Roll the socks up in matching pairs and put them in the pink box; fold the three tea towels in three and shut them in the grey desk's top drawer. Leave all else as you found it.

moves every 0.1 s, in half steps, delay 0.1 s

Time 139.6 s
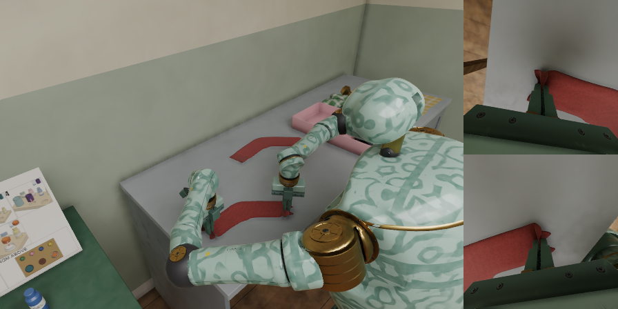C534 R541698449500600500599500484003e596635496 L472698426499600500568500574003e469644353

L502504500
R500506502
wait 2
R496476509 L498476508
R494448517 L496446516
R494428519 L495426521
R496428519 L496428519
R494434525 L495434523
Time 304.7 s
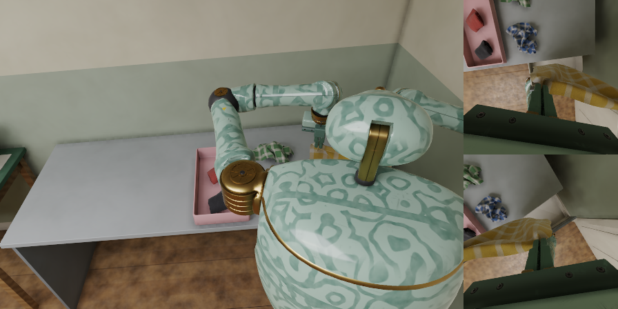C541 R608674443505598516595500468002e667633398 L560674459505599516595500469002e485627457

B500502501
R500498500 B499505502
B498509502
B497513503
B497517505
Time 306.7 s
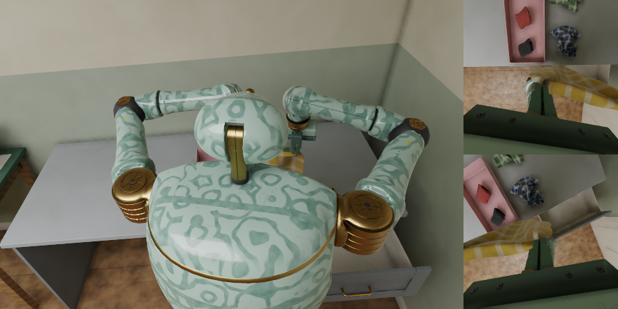C541 R532674454503599517598500481002e597632416 L483674463503599517598500481002e409627451

B489554516
B488555516
B488555517
B488555517
B488555517
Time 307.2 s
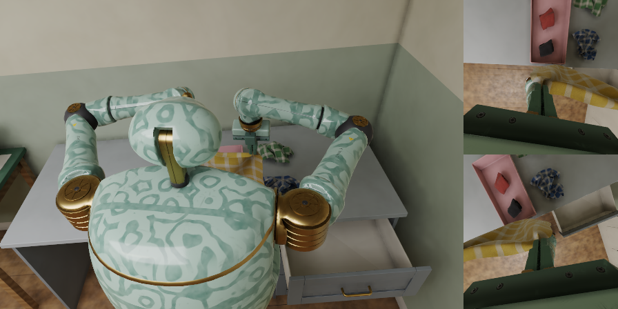C541 R497674455502598517599500487002e564632422 L447674462502599517599500487002e374627445

B488555516
B489555516
B489554516
B489552516
B489551516
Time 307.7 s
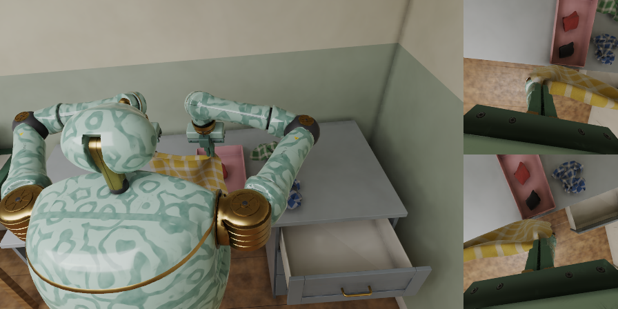C541 R463674455501599517600500493002e531632425 L413674458501599517600500493002e341627438

B490550515
B490548514
B490546514
B491544514
B492541513
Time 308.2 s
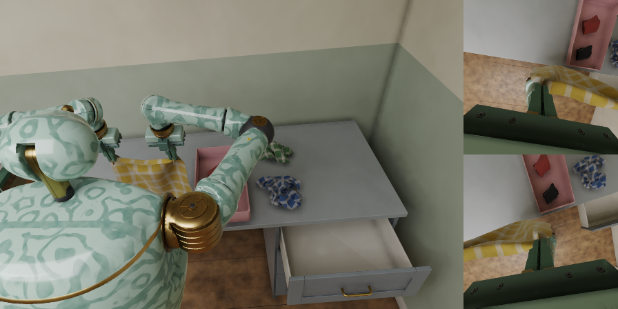C541 R433674453500598517600500498002e503632427 L382674454501599517600500498002e312627429

B492539512
B492536511
B493533510
B494530509
B494527508
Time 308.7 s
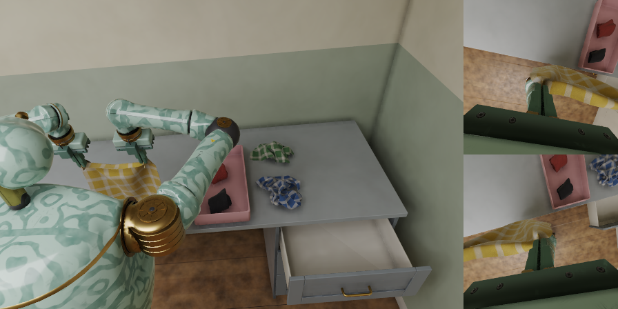C541 R411674450500598517600500502002e481632427 L360674449500598517600500502002e291627422

B495524507
B496521506
B497517505
B497513504
B498510503
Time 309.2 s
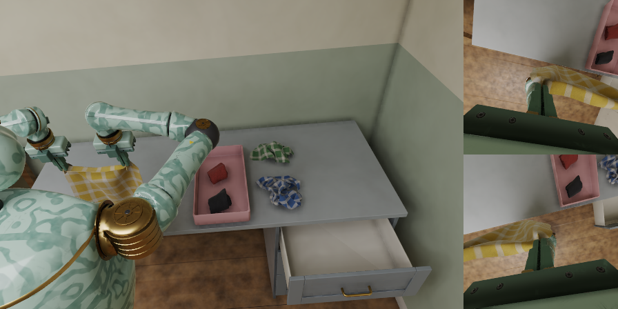C541 R399674448499598517600500504002e471632427 L349674446500599517600500504002e280627418

B499506502
hold
hold
hold
hold
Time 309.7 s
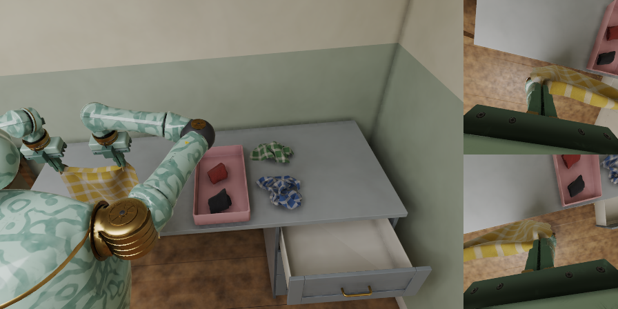C541 R397674448499598517600500504002e468632426 L346674446499599517600500505002e277627417

hold
hold
R500500500 L500500500
R502506499e504492500 L502506499e500498500
R502514499e504490498 L502514499e499496498
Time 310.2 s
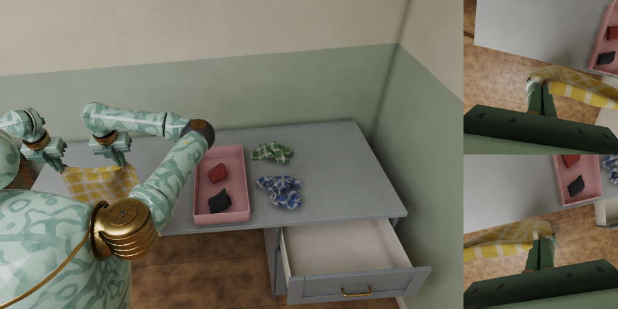C541 R397675448499599517600500504002e468632426 L346675446499599517600500505002e277627417

R499522498e504496498 L499524498e499502498
R499530498e502506499 L499530498e499510498
R500538500e503516501 L500538500e500520500
R500546500e503522501 L500546500e498528501
R500552500e503526501 L500550500e499532503
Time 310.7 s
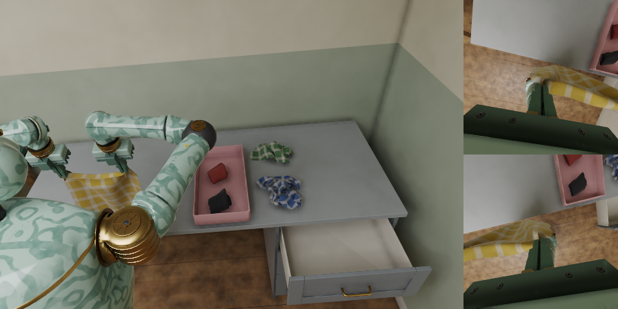C541 R397682448499598517600500504002e469633426 L346683446499599517600500505002e277629417

R500548500e501528502 L499548498e499532503
R500542500e502530504 L500544500e499532503
R501538497e502530504 L500538500e499530503
R501538497e502528504 L500538500e499530503
R500538500e500528504 L499536498e499530503
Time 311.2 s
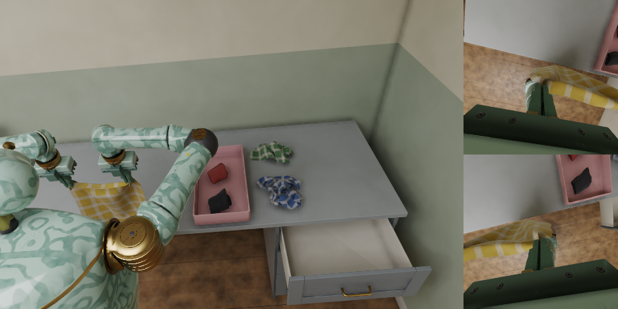C541 R397694448499598517600500504002e469640427 L346695446499599517600500505002e277637417

R500542500e500532504 L499542498e500534504
R500542500498500501500e500534504 L500544500e500536504
R499546498e501536506 L500546500e501538506
R500540500e500532504 L502538499e500534504
R499540498e499532507 L500540500e498536505
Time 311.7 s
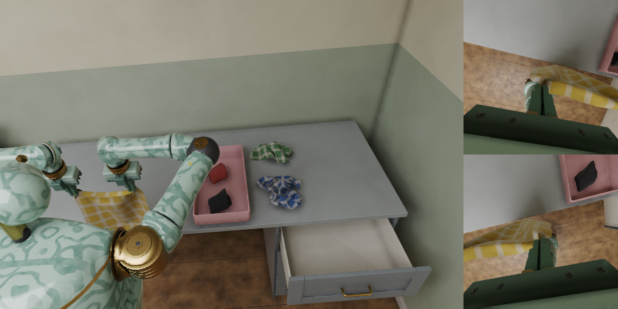C541 R397706448499599517600500504002e469649428 L346706446499599517600500505002e277646419

R499544498e501536506 L499544498e499538507
R500540500e501534506 L499542498e500534504
R500542500e501534506 L500542500e499534507
R501542497e499532507 L500540500e499534507
R499540498e499532507 L502540499e501534506
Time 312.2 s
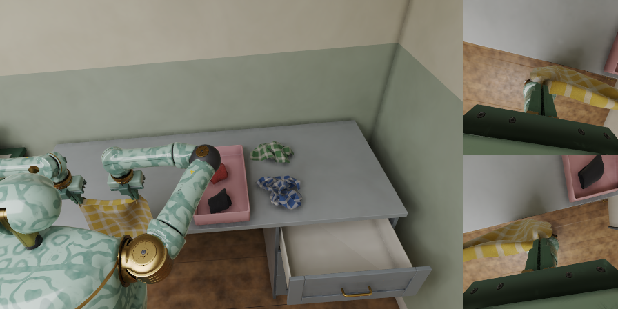C541 R397717448499599517600500504002e469658430 L346717446499599517600500505002e276655420

R500540500e500534509 L502542499e500536509
R500542500e500534509 L499542498498500501500e500536509
R500544500e500534509 L500542500e497536508
R501544497e500536509 L500542500e498538510
R499544498e501538511 L500546500e498538510
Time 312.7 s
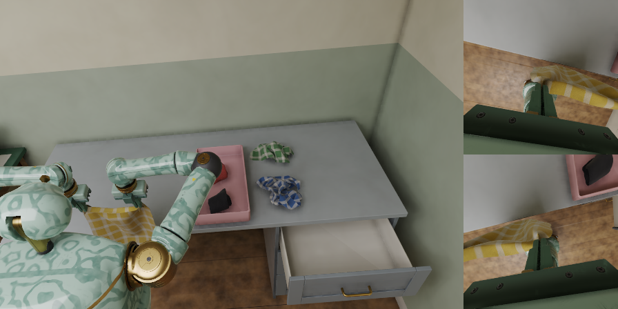C541 R397728448499599517600500504002e469666432 L346728446499599516600500505002e276665422

R500546500e499538512 L499548498e498538510
R500546500e499536512 L501546497e498538510
R500546500e499536512 L501544497e498538510
R499546498e499536512 L502546499e499536512
R501546497e499534512 L500546500e499536512
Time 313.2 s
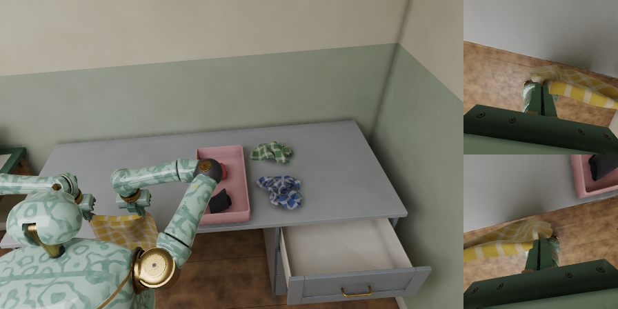C541 R397742448499599517600500504002e469678435 L346742446499599517600500505002e276677426

R501542497e499530512 L500542500e498534510
R499536498e498528510 L499538498e497530508
R499530498e497522508 L501532497e497524508
R499522498e497512504 L501522497e500512504
R501514497e498502501 L501512497e500500500
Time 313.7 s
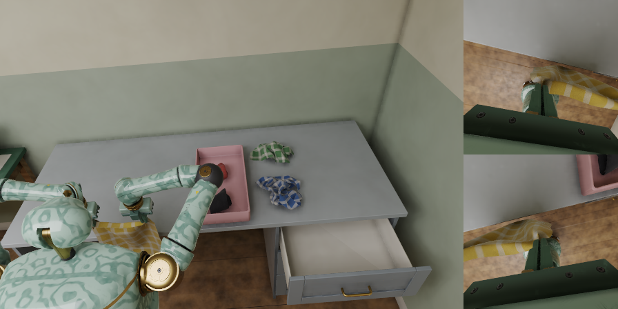C541 R397750448499599517600500504002e469684437 L346751446499599517600500505002e276683428

Re499494498 L501504497502500499500
R501500497
hold
hold
hold
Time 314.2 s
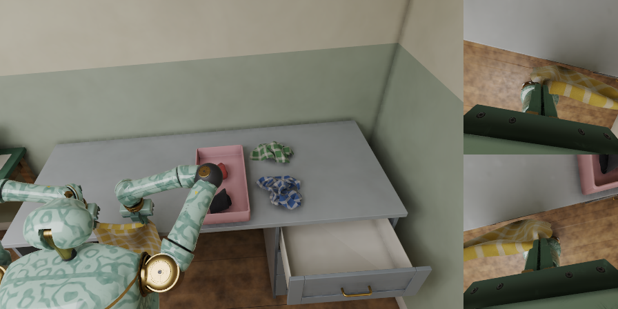C541 R397751448499599517600500504002e469683437 L346752446499599517600500505002e276683428

hold
hold
B503500500
B506500500
B509500500
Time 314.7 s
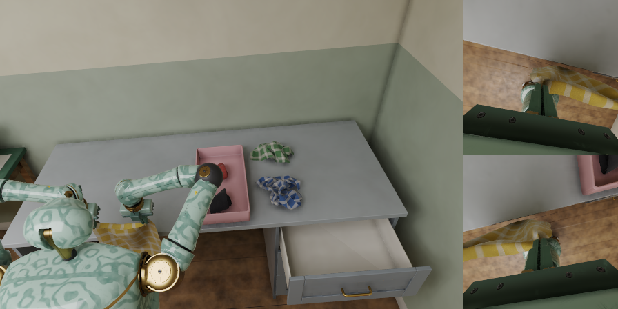C541 R397751449499599517600500504002e469683438 L346752447499598517600500505002e276683429

B511500500
B514500500
B517500500
B519500501
B521500501
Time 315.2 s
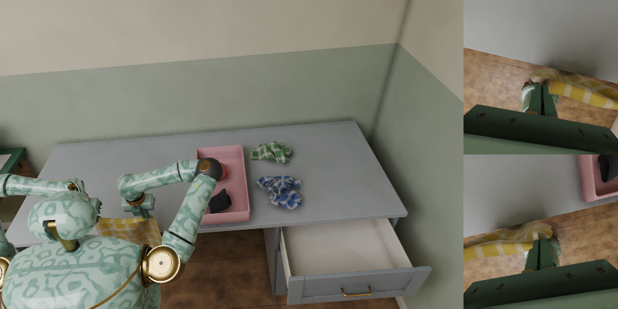C541 R396751457499599517600500504002e468683446 L346752454499599517600500505002e276683437

B522500500
B524500500
B525500500
B526500500
B526500500
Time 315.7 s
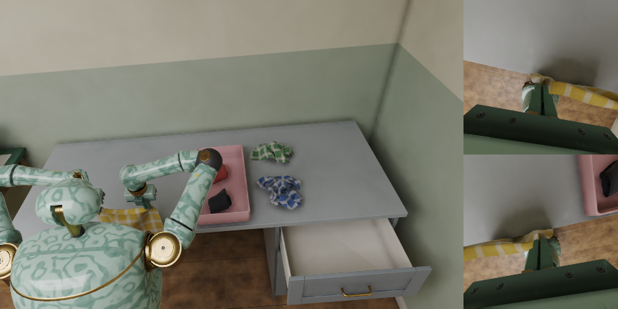C541 R396751469499599517600500504002e468683459 L345752467499599517600500505002e275683449

B526500501
B526500501
B525500500
B524500500
B523500500
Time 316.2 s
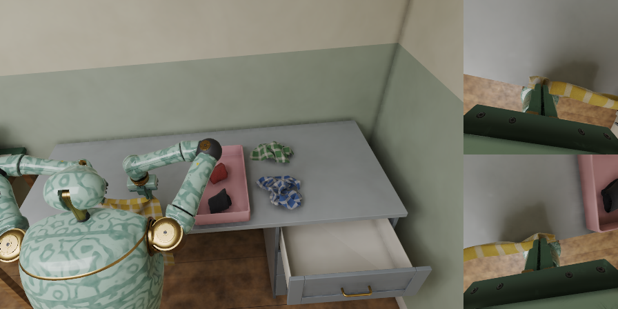C541 R395752481499599517600500504002e467683469 L345752479499599517600500505002e275683460

L499498498 B521500500
B519500500
B517500500
B515500500
B512500501
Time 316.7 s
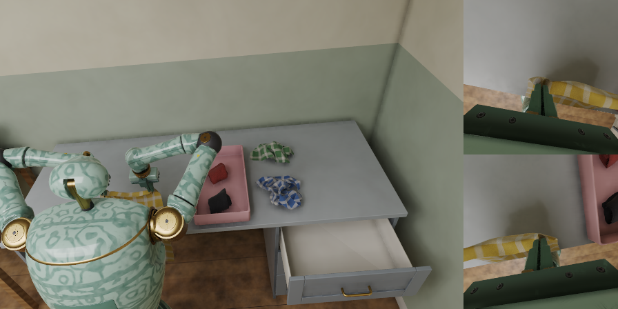C541 R395751492499599517600500504002e467683481 L344752490499599517600500505002e274683472

B509500501
R499498498502500499500 B506500500
hold
hold
hold
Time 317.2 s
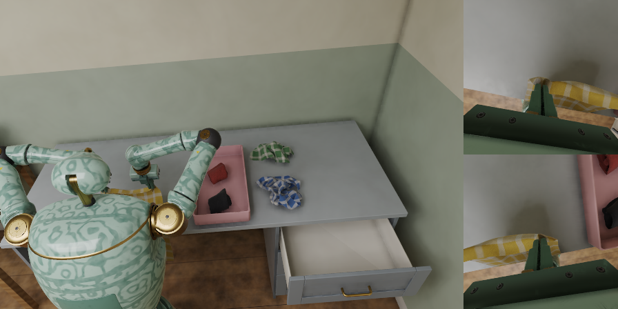C541 R394751495499599517600500504002e466683484 L344752492499599517600500505002e274683474

hold
R500508527503500501500 L498508528503500501500
R498518555507500501500 L498516555507500501500
R499522570509500500500 L497522571509500500500
R499522570509500500500 L497522571509500500500
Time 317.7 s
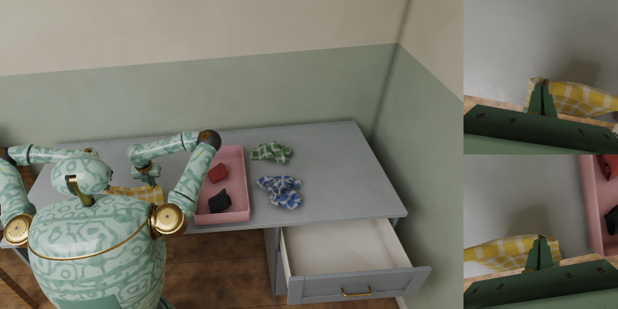C541 R394754502499598520600500504002e466685485 L344754499499598520600500505002e274685475

R498520568509500500500 L498520568509500500500
R498520568509498500500 L498520568509500500500
R498520568510498502500 L496520569510500502500
R498520568510500502500 L496520569512500501500
R498520568509500500500 L498520568511500499500
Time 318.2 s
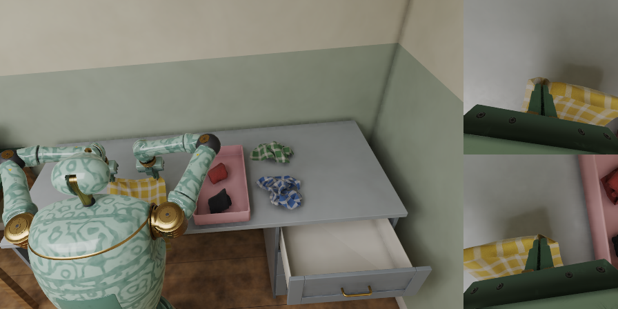C541 R394760521499596527600500504002e464694489 L343760519498596527600500505002e277693480

R496520569511498499500 L498520568509500500500
R497514571512498501500 L496514572512500501500
R497506571512500501500 L496506572513500500500
R496502572514500502500 L497502571513500500500
R496502572514500502500 L497502571513500500500
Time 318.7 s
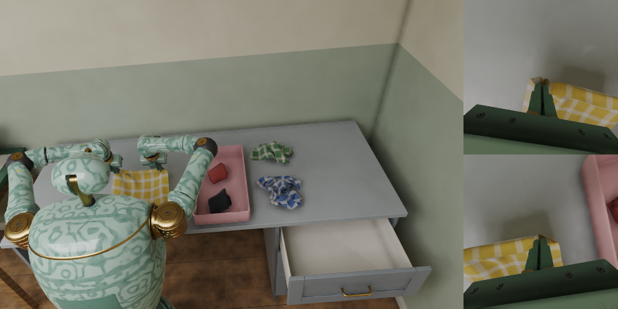C541 R393763538499594534600500504002e461699492 L343763536498594534600500505002e280699483

R496502573513500500500 L498502572513500500500
R498502572513500500500 L496502573512500501500
R496500572513498500500 L496502572512500501500
R496500572514498502500 L497502571513500500500
R496500572514500502500 L497500571513500500500
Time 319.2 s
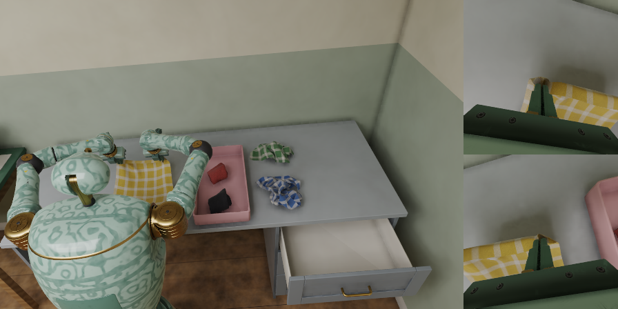C541 R392765559498590545600500505002e454706495 L342765556498590544600500505002e287705487

R497502571513500500500 L496502572513500500500
R496500572513498500500 L496500572513500500500
R496500567512498501500 L497500566513500500500
R499498543509500500500 L499498543
L501498515505500502500
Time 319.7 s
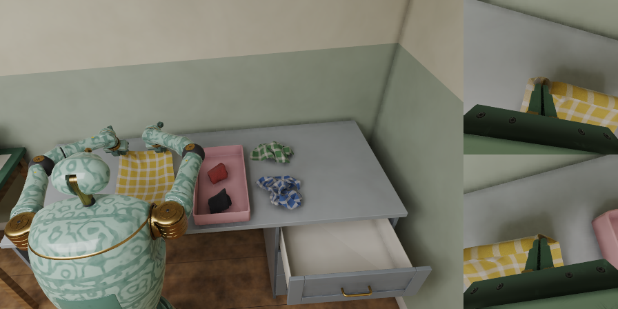C541 R391766574498586552600500505002e447710497 L341766572498586552600500504002e293710489

R498496501
hold
hold
L500500500
hold
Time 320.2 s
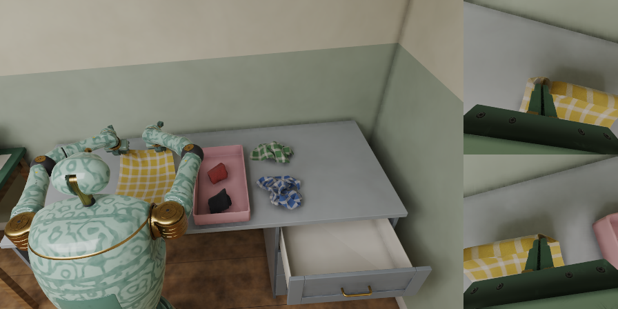C541 R391765575498585553600500504002e446711497 L341765573497585553600500504002e295710490

hold
R502498499
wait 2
L499498498
hold
R499494489498500501500 L500494491497500499500
R500486473494500501500 L501486475495500498500
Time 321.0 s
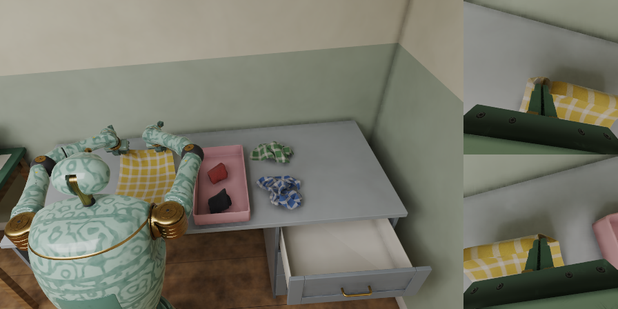C541 R392765575498585553600500504002e446711497 L341765573497585553600500504002e295711490

R502480459491500500500 L501478462493500499500
R502478454490500498500 L501478457490500498500
R502488454488502499500 L502488459488500499500
R503504456488502499500 L502504459488500499500
R503520456488500499500 L503518456489500501500
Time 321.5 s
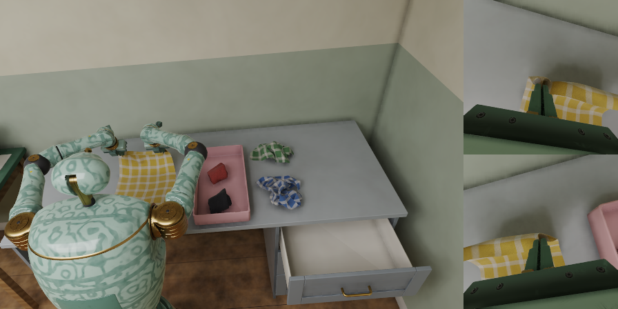C541 R392762566498588547600500504002e450707496 L341762565499588547600499504002e290707488

R502522454489500501500 L502522454489500501500
R504522453489502501500e516494496 L502522454488502499500e486496494
R504520453491502500500 L502522454490502498500
R502524454490500498500 L503524456490500498500
R501530457490500498500 L503530461489500501500
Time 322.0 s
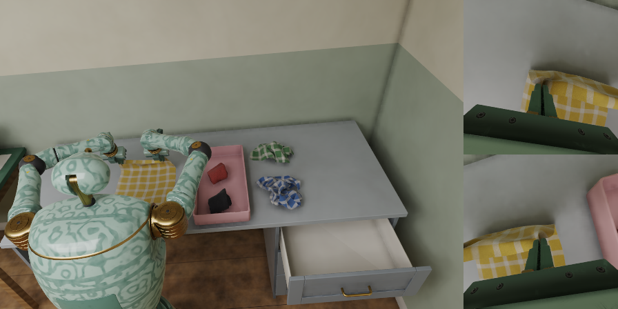C541 R392768554498592539600501503002e455706495 L342768552499592539600499503002e285707487

R502536459488502499500 L502534463489502501500
R500536460489502501500 L501536462489502501500
R500534460489500501500 L499536462490502498500
R500536460491500500500 L501536462490502498500
R501536462491502500500 L502536463491500500500
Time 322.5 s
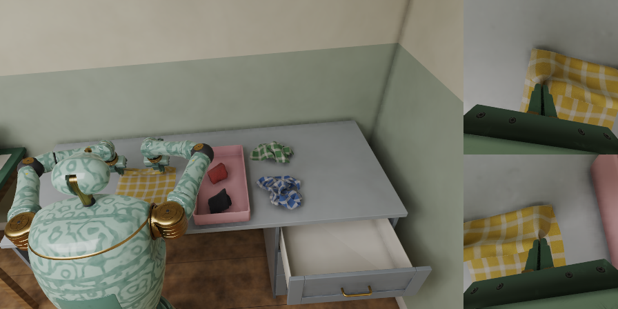C541 R392776544499595531600500502002e456709494 L342776543500595531600500502002e284709486

R502538463490502498500 L503538465489500501500
R503540465488500499500 L502538468489500501500
R501540466489500501500 L502540468491502500500
R501532470492500502500 L502534472493500499500
R501522479 L500522482
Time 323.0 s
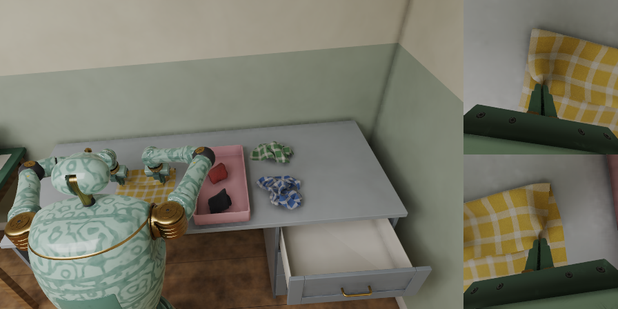C541 R393787534499598521600500501002e458714494 L342787534500598522600500501002e283715486

R501514488 L500512487
R502512490 L499510489
R500508491 L500510491
hold
hold
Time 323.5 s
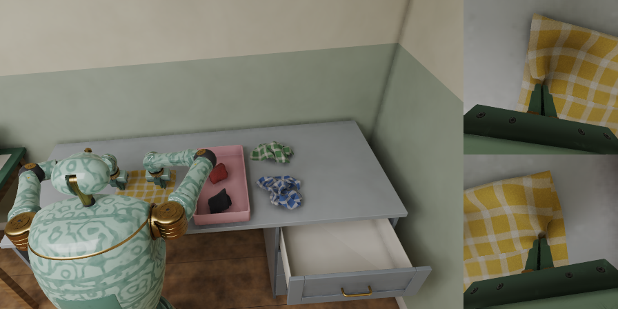C541 R393791532499598521600501501002e458716494 L343791531500598521600500501002e282716485

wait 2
R500500500 L500500500
R500502500
hold
R502502499500500500510 L497500499500502500510
R504500500500500500506 L495498498500502500506
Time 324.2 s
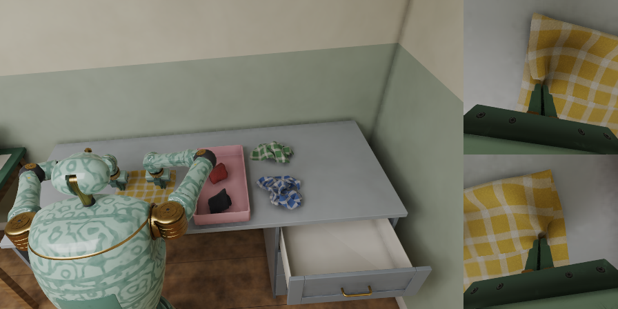C541 R393791532499598521600501501002e458716494 L343791531500598521600500501002e282716485

R508500498 L493498499500500500511
R508496498500500500507 L493498499
R508496498500500500513 L493498499500500500507
R509496500 L493498499
R508498498502500499507 L493498499500500500506
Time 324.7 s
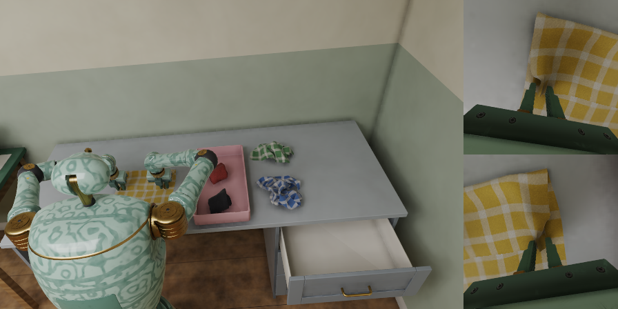C541 R395791532499598520600501501019e460716493 L341791531500598521600500501020e280716485

R506500499 L493500499
R506500499500500500507 L493500499500500500507
R508500498 L492500497
R508498498500500500506 L492498497500500500507
R508498498 L493498499
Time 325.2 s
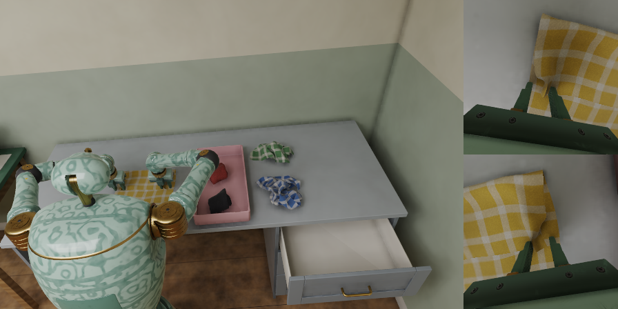C541 R397791532499598521600501501040e461716493 L339791531500598521600500501041e279716484

R506498499 L496498500
hold
hold
hold
R500478500 L499478498
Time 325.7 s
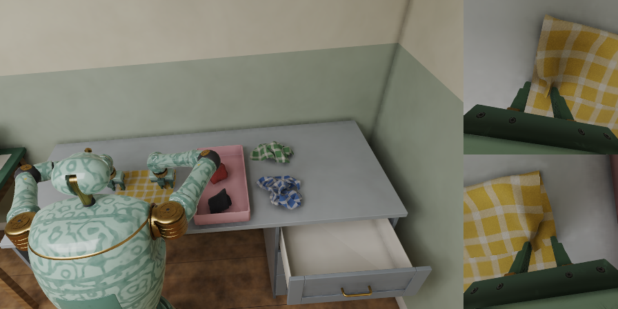C541 R398791532499598521600500501039e462716493 L338791531500598521600500501040e278716484

R499458494 L500458491
R497448459506500499500 L498448461507502501500
R496454421512498501500 L497456423513504500500
R497458401516496501500 L497458401516504501500
R496458399515496499500 L498460398516504501500
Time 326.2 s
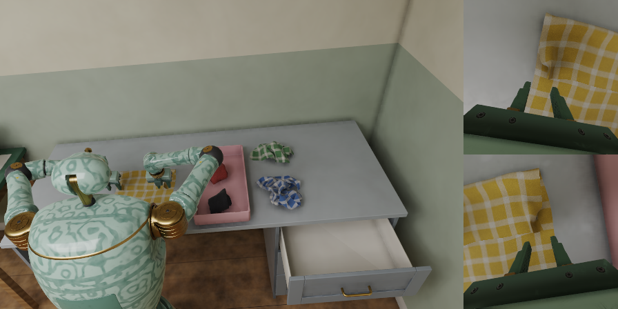C541 R397781521499596527600501502039e465710491 L337781521501596527600500499040e273710481

R496460399515496499500 L499460400516506501500
R495462406513496500500 L498462407513506500500
R498476438509498500500 L499474440
R501490475 L499492476503500501500
hold
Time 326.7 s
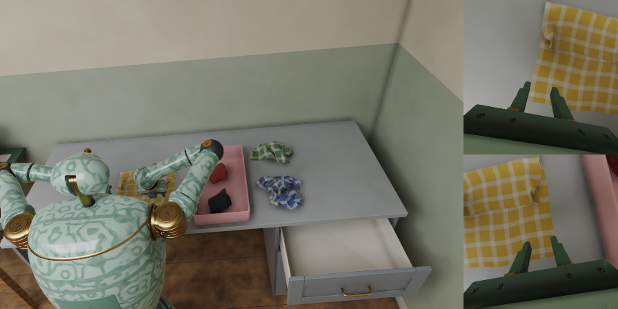C541 R397773501498593538600500505039e467700489 L337773500502593538600500495040e266703475

hold
R496508527491502500497 L510506529491500500493
R495516556484502499494 L518514558482498500486
R495524574478502500500 L522522576478496500500
R494522572478502500500 L522522576479496499493
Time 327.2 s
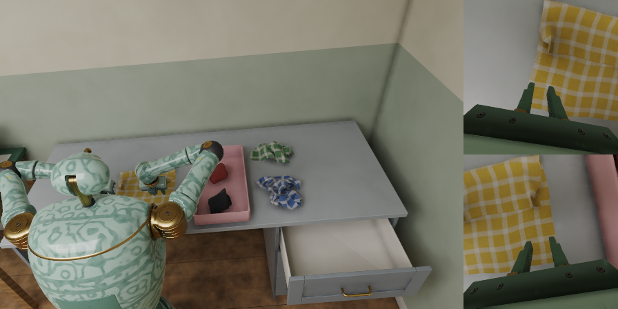C541 R396776511499596528600500504033e466703490 L340776510501596528600500497026e271705479

R494520568479504499500 L523520573479496499500
R495520570481504498494 L523518573479496499493
R496520572480502501500 L523518573479496499500
R496520567482502500500 L522520570482496500500
R496522545488502499500 L514524546489498501500
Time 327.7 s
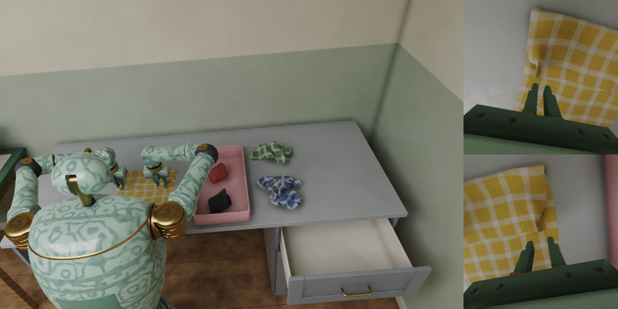C541 R394781527500599511600500501027e461708493 L345781528500599511600500500012e282709485

R496526520 L504528521
R498528505 L496528506
R500528504 L497528504
R500530504 L501528506
R500528504 L500528504
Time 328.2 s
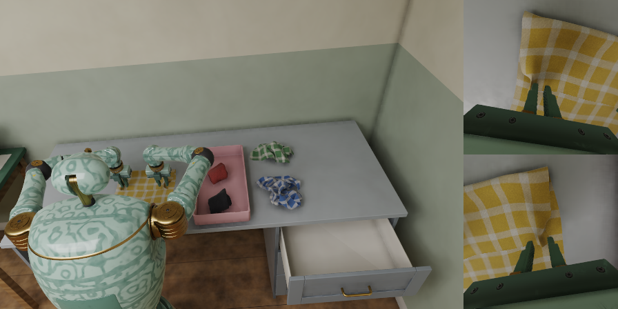C541 R394788532500600507600500500027e456714495 L346788533500600508600500501012e289715488

R499516503 L499518503
hold
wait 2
R501500497
R499502498 L500500500
R500504500 L500502500
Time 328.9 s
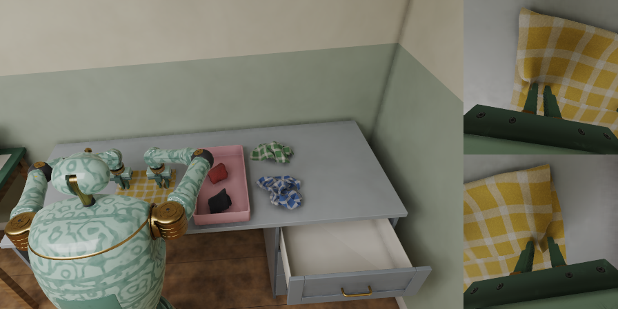C541 R394791533500600508600500500027e455716495 L346791534500600508600500501012e290717488

hold
R502502499 L499502498
R501502497
R501504497500500500504 L497502499500500500506
R502504499 L496500500
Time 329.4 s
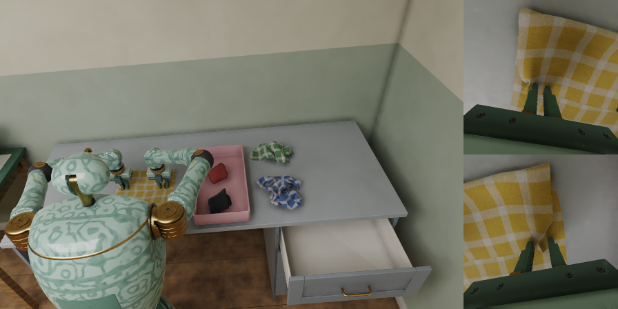C541 R394792533500600508600500500027e455717495 L346792534500600508600500501012e290718488

R504504500500500500505 L493500499500500500507
R506504499 L491500500
R506502499500500500504 L491500500500500500507
R508502498 L491500500
R506504499500500500503 L491500500500500500507
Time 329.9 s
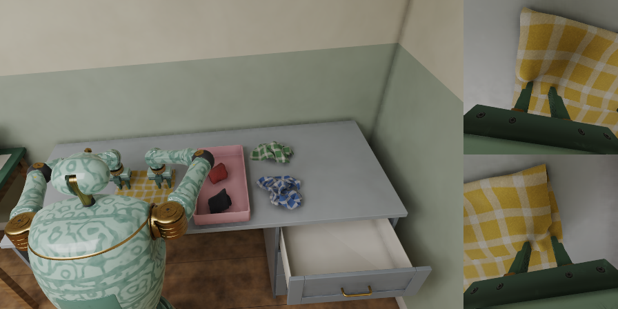C541 R395792533500600508600500500040e456717495 L345792534500600508600500501032e288718488

R506504499 L490500498
R508502498499500498504 L490500498500500500507
R509502500 L491500500
R509504500502500499505 L491500500500500500507
L491500500
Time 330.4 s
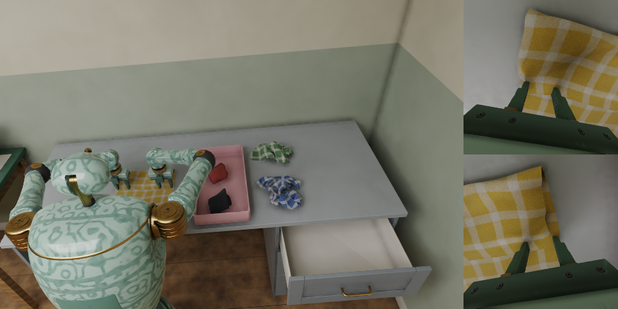C541 R396792533500600508600500500053e457717494 L342792534500600508600500501052e286718487

R506502499500500500497 L493500499
hold
hold
hold
hold
hold
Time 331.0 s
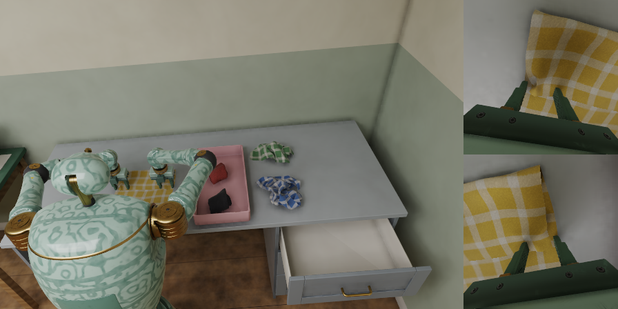C541 R397792533499600508600501500050e458717494 L341792533500600508600500501052e285718487

R502484499 L502480499500500500497
R501466493501498497497 L502462495503500501496
R501462466508498498500 L496462466509502500500
R499474436517498498500 L492474435516502501497
R500480420521498501500 L492482417520504499500
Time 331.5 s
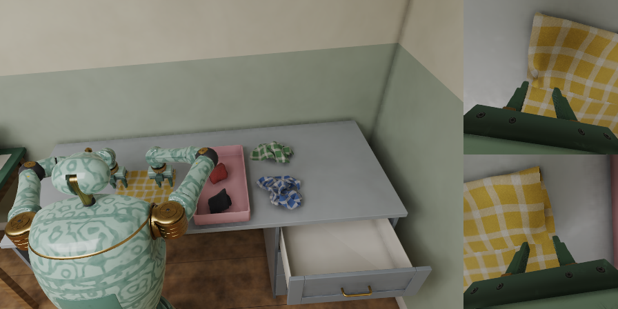C541 R397786526500599514600499501047e462712493 L340786527500599514600500500045e280713484

R501482417521498501495 L494482416521504498497
R504484418521498501500 L493484414521504501500
R502482419520498499500 L493482414521504501500
R501482417520498499500 L493482414521504501500
R500488420520498499500 L494490416518504500500
